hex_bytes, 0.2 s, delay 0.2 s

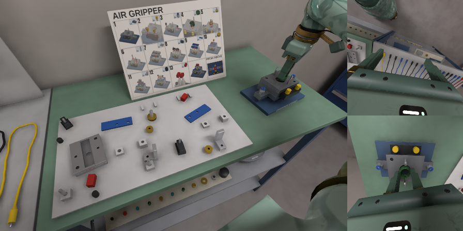R 387 350 505, -1 100 0, -73 -1 -69, 28. L -447 194 -116, 0 100 0, -88 0 -48, 110. Base. Head -29 49. Camera 1317, 0 75 66, 100 0 0

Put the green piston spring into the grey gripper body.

7FB7FD80E800800800FF3800800800800800800000800800800800800
